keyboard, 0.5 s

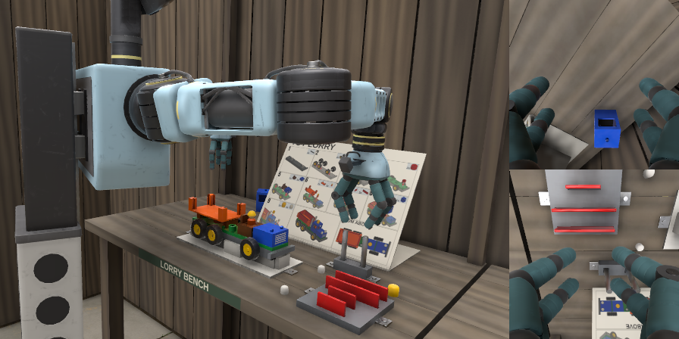R 221 228 783, 0 100 0, -74 0 67, 34, tips 18 -25 131, 19 25 131, -19 25 131, -19 -25 131. L -104 230 1359, 0 100 -1, 11 1 99, 87, tips 18 52 131, 19 -52 131, -19 -51 131, -19 52 132. Base. Camera 389, 1 18 98, 100 -4 0

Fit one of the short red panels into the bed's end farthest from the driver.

R> s1 L> d1 s1 x1 B -1 -2 0.0
